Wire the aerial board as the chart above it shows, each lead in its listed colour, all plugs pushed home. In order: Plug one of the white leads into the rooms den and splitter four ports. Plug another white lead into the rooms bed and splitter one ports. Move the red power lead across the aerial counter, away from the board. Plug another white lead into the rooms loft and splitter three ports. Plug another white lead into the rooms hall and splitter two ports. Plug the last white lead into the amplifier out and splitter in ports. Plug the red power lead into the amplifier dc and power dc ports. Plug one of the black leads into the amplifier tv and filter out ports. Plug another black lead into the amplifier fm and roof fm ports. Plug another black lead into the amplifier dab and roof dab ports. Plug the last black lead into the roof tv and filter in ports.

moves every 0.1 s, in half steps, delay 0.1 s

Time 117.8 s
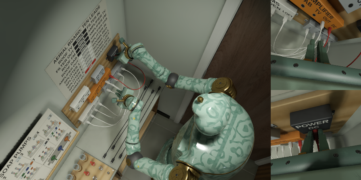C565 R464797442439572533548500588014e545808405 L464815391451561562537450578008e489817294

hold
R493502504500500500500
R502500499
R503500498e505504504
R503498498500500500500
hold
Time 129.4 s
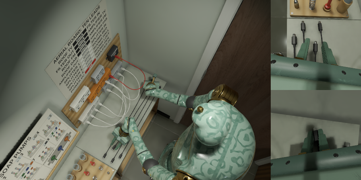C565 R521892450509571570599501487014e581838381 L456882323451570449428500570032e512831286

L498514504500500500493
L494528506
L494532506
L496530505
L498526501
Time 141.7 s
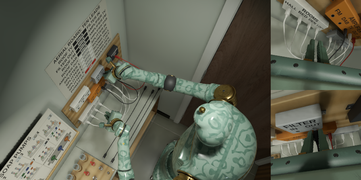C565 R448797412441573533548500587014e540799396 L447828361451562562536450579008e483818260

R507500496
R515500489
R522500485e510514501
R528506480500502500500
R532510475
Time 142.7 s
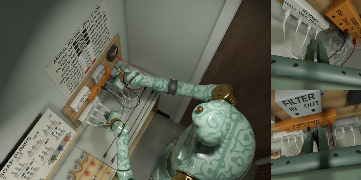C565 R458799405438571534549500587014e545808395 L447828361452562562536450579008e483817260

R501500497
hold
R502498499
hold
hold
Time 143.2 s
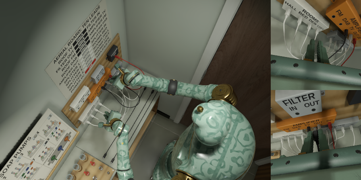C565 R458799405438571534549500587014e545808394 L447828361452562562536450579008e483817260

hold
R492494509499500498500
R480488518
R477486520499498498500
R477490520499498498500
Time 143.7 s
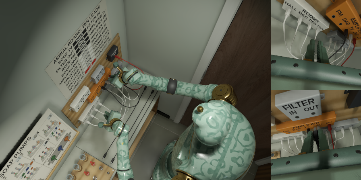C565 R455798407439572534549500587014e543804396 L447828361451562562536450579008e483817260

R479492516
R482494513
R483498510
R484500509
R488500507
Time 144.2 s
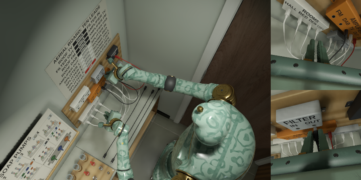C565 R449797411440572533548500588014e541799397 L447828361451562562536450579008e483817260

R490498506
R488498507
R484500509
R481500511
R480500514
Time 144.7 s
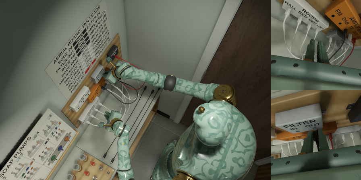C565 R448797412441574532548500588014e539797396 L448827361451562562537450579008e483817260

R478502515
hold
hold
hold
hold
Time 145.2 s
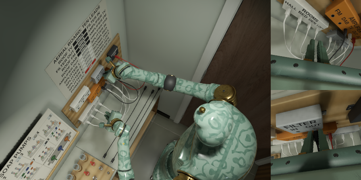C565 R448797412441574532548500588014e539797396 L448827361451562562537450578008e483817260

R484504509
R491502505
R498502501
R503500498
R505500497
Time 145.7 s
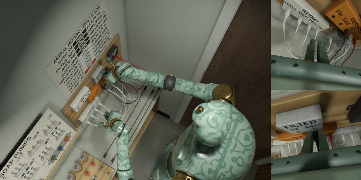C565 R448797412440573533548500588014e540799397 L447828361452562562536450579008e483817260

hold
hold
hold
hold
hold
R501498497
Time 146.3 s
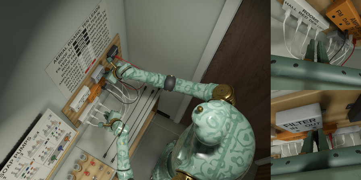C565 R449797412439572533548500588014e541800397 L447828361452562562536450579008e483817260

hold
hold
R502498499
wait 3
R498500501
hold
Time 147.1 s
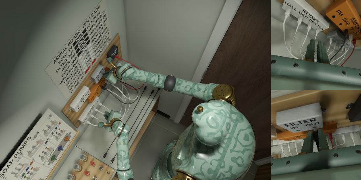C565 R448797412439572533548500588014e541799396 L447828361452562562536450579008e483817260

R498498501
R498498501
R498498501
R498498501
R497500502
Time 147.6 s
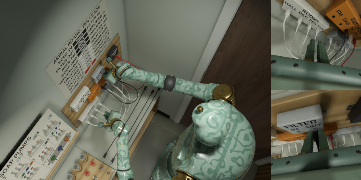C565 R448797412439572533548500588014e540799396 L447828361451562562536450579008e483817260

hold
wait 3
R498500504
hold
R498500504500500500500
hold
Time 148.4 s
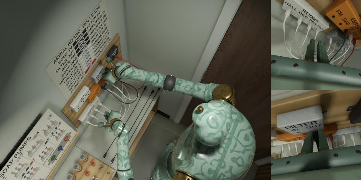C565 R447797412440573533548500588014e540798396 L447828361451562562536450579008e483817260

hold
R497502502
hold
R497500502
R498498504
hold
R498500504
R499500505
hold
R499502505
R499504505
hold
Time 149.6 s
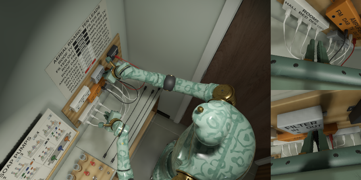C565 R447797412439573532547500588014e540798397 L447828361451562562536450579008e483817260

R498504504
R495506503
hold
R497504502
R496504500
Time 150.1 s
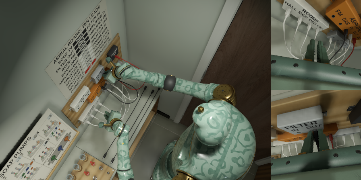C565 R447797412439572533548500588014e540798396 L447828361451562562536450579008e483817260

R493504499
R493502499
R496500500
R496502500
hold
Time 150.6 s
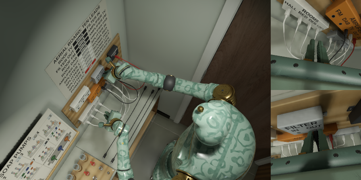C565 R447797412440573533548500588014e539798396 L447828361451562562536450579008e483817260

R497502502502500499500
hold
R495502503502500499500
hold
R494502506
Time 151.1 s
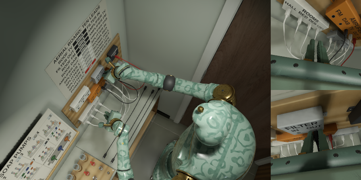C565 R447797412441573534548498588014e539797396 L447828361451562562536450579008e483817260

hold
R494502506502500499500
R492502507
R492502507499502498500
R491502508
R492502507500500500500
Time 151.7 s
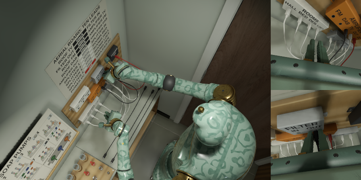C565 R447796412443575533548498588014e538796395 L447828361451562562536450579008e483817260

R492504507500500500500
R492504507499500498500
R492504507498502497500
R494504506
R494506506499500498500
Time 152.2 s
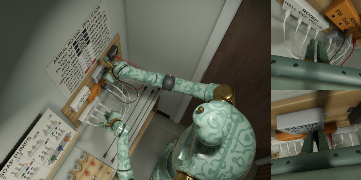C565 R447796412445577533548497588014e537794395 L447828361451562562536450579008e483817260

R492506507
hold
R494504506
hold
R496504505
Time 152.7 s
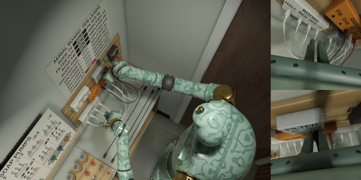C565 R447796412445577532548497588014e537794395 L447828361451562562536450579008e483817260

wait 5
R498504504
hold
R496504505
hold
R498504504
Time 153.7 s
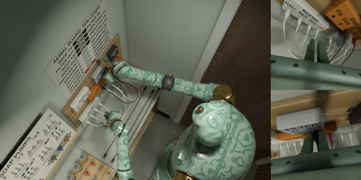C565 R447796412445577532548497588014e537794395 L447828361451562562536450579008e483817260

R498506504
hold
R495504503
hold
hold
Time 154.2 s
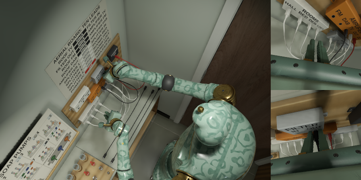C565 R447796412445577532548497588014e537794395 L447828361451562562536450579008e483817260

R497502502
R496500505
R496502505
R499502505
hold
R498502508
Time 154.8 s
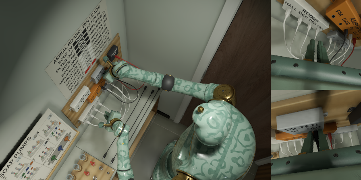C565 R447796412445577532548497588014e537794395 L447828361451562562536450579008e483817260

R499504507
R499506505
hold
R497508506
R499508505499502498500
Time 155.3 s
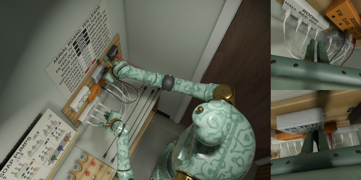C565 R447796412445577532547498588014e537795395 L447828361451562562536450579008e483817260

R498510504
R495510503
hold
R496508500
R494508501
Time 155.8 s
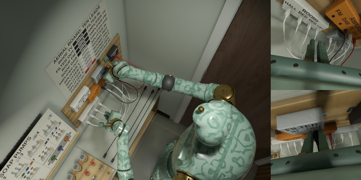C565 R447796412445577532548498588014e537794395 L447828361451562562536450579008e483817260

R493508499
R493506499
R493504499
R493502499
hold
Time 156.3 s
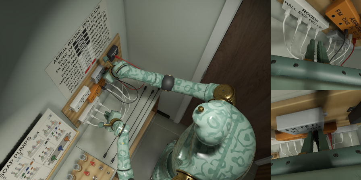C565 R447796412446578532549497587014e537794394 L447828361451562562536450579008e483817260

R495500499
R494498501
hold
R497496502
R498496504
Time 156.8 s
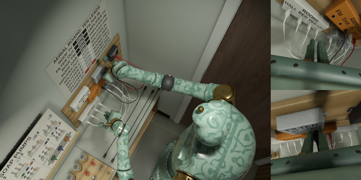C565 R447796412446578532548497587014e536794394 L447828361451562562536450579008e483817260

hold
R498496505
R499498507
R500498509
hold
R501500511
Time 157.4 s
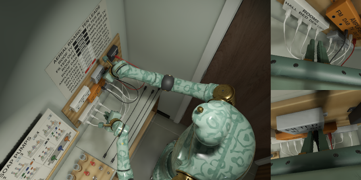C565 R447796412446578531548498588014e537794395 L447828361451562562536450579008e483817260

R501504511
R502504512
R502506512
R501508511
R501510511
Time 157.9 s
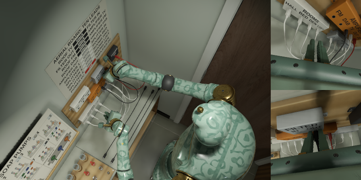C565 R447796412445577531547499588014e537795395 L447828361451562562536450579008e483817260

R500512512
R499514510
R499514507
R497512506497502499500
R496508505
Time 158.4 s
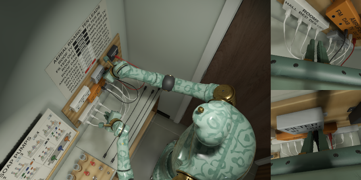C565 R447796412444577532548499588014e538795395 L447828361451562562536450579008e483817260

R496506505497502499500
R495502503497502499500
R493500504
R495500503
R495498503
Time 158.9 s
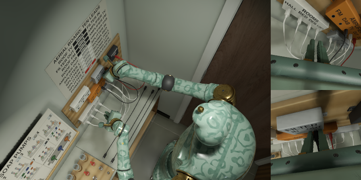C565 R447796412445578530548500588014e537794395 L447828361451562562536450579008e483817260

hold
R495500503
R496498500
R493498499
R493496499
R494496497
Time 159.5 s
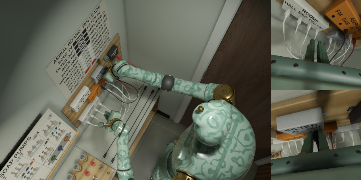C565 R447796412445578530549500587014e537794394 L447828361451562562536450579008e483817260

R493494495
R493492495
R492490493
R491488492
R492488493
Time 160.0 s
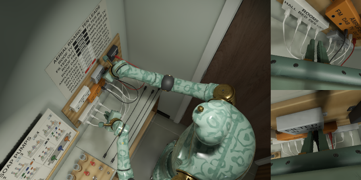C565 R447796412446579531549499587014e536793394 L447828362451562562536450579008e483817260

R494492497499498503500
R496496498500500500500
R497498499499500498500
R499500498500500500500
hold
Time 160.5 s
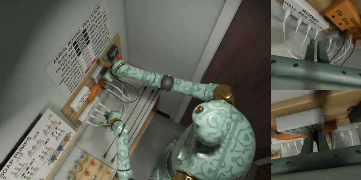C565 R447796412448580531550499587014e536793393 L447828361451562562536450579008e483817260

hold
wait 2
R499500498501498506500
R499502498505498513500
R499502498506498515500
R499502498505498513500
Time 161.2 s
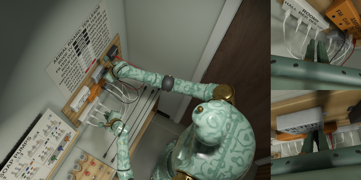C565 R447796412442575533549499587014e539797395 L447828361452562562536450579008e483817260

R499502498505498513500
R499502498504496511500
R496502500502498508500
R494502501
R490502503
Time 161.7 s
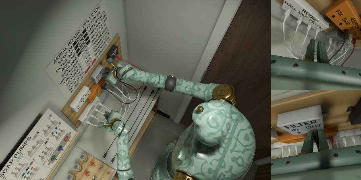C565 R447797412435567535548501588014e542801397 L447828361451562562536450579008e483817260

R487502505
R485504506
R483504507
hold
hold
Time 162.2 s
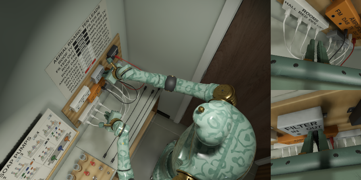C565 R446797412435568535548501588014e541800397 L448827361451562562537450579008e483817260

hold
R494502501
R502500499
R502500496
hold
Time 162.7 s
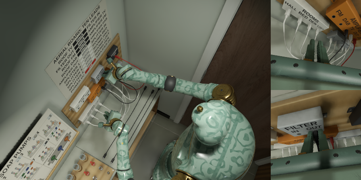C565 R446797412435567535548501588014e542801397 L447828361452562562536450579008e483817260

hold
R501500497499500498514
hold
hold
hold
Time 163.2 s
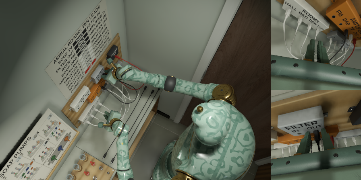C565 R446797412435568535548501588028e541801397 L447828361452562562536450579008e483817260

hold
R502498499
hold
R503502498
R505506497498500501472
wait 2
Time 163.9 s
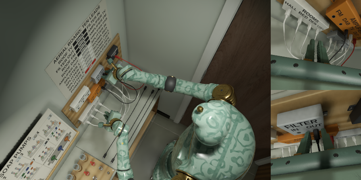C565 R447798412435568535548501588015e542802397 L447828361452562562536450579008e483817260

hold
hold
R497500502
R493500504
R488500507
R485500506
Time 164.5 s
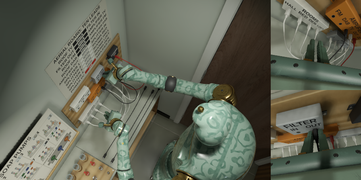C565 R447798412435568534548501588014e542801397 L447828361451562562536450579008e483817260

R488500507
hold
hold
R493500504
R498500501499498503500
hold
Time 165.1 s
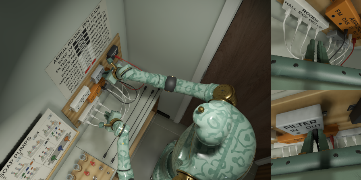C565 R447798412436568534548502588014e542801397 L447828361451562562536450579008e483817260

R497500499500500500514
hold
hold
R502498499
R506496499 L502498499
